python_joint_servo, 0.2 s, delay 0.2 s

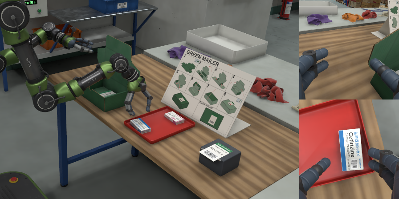R joints 19 10 108 -10 -74 161, 537 -450 863, -6 -37 -93, -99 16 0, 63, tips 0 -41 146, 12 39 147, -12 40 147. L joints 6 4 109 72 -84 37, 622 95 962, 82 -47 -31, -50 -87 0, 70, tips 0 44 145, 12 -43 146, -12 -43 146. Torso joints 564. Base. Camera -492 -1660 1748, 59 66 -46, 77 -64 7
right.servo_j([0.328, 0.169, 1.891, -0.181, -1.297, 2.817])
right.gripper.move(0.063)
right.move_thumb(0.000, -0.041, 0.146)
right.move_index(0.012, 0.039, 0.147)
right.move_middle(-0.012, 0.040, 0.147)
left.servo_j([0.105, 0.068, 1.899, 1.262, -1.469, 0.642])
left.gripper.move(0.070)
left.move_thumb(0.000, 0.044, 0.145)
left.move_index(0.012, -0.043, 0.146)
left.move_middle(-0.012, -0.043, 0.146)
torso.move(0.564)
base.move(0.000, 0.000, 0.000)

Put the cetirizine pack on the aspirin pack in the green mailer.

right.servo_j([0.329, 0.124, 1.792, -0.184, -1.153, 2.835])
right.gripper.move(0.061)
right.move_thumb(0.000, -0.040, 0.146)
right.move_middle(-0.012, 0.039, 0.147)
left.servo_j([0.105, 0.069, 1.900, 1.259, -1.471, 0.646])
